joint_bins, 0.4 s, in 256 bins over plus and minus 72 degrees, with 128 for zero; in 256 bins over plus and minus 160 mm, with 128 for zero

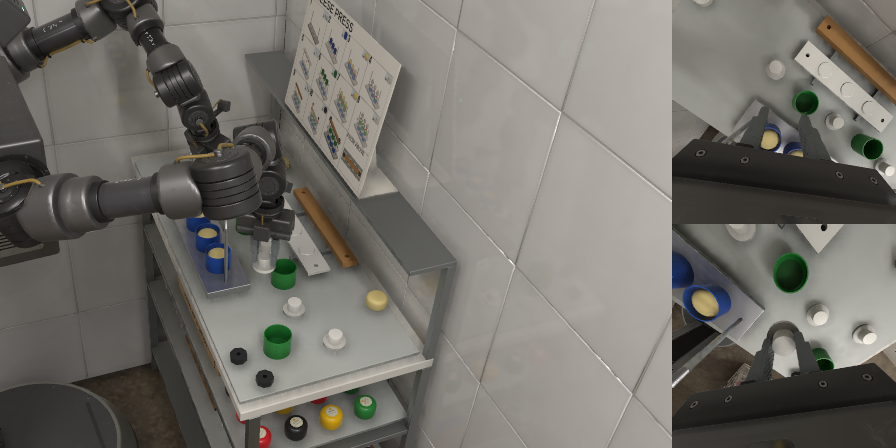R joints 116 38 -118 105 -73 16 -77, 519 -300 138, 0 0 -100, 79 -62 0, 29. L joints 119 -9 -115 94 -71 9 31, 540 -4 170, 35 13 -93, 36 -93 0, 42. Torso joints 720. Base. Camera -50 -1458 1219, 43 67 -60, 88 -47 9

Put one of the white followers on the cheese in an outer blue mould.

133 111 133 135 132 134 157 61 123 134 117 109 124 135 133 98 128 128 128 128
